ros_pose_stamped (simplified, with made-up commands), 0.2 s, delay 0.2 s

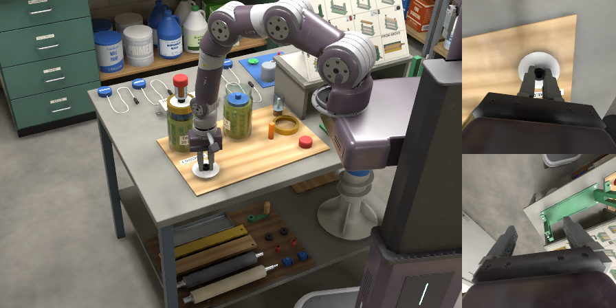R 403 -291 1143, 0 0 -100, 0 100 0, 94. L 314 477 793, 0 -1 -100, 0 100 -1, 20. Base. Camera -970 608 1879, 77 -12 -63, -14 -99 2
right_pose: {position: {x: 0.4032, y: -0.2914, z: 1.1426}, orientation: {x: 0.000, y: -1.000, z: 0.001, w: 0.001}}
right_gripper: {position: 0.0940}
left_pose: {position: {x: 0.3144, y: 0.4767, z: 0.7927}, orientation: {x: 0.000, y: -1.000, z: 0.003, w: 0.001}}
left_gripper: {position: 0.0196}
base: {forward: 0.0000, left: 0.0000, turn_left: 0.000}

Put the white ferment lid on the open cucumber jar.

right_pose: {position: {x: 0.4031, y: -0.2915, z: 1.1427}, orientation: {x: 0.000, y: -1.000, z: 0.000, w: 0.002}}
left_pose: {position: {x: 0.3410, y: 0.4593, z: 0.8576}, orientation: {x: 0.000, y: -1.000, z: 0.003, w: 0.000}}
left_gripper: {position: 0.0121}
base: {forward: -0.0001, left: 0.0001, turn_left: 0.000}
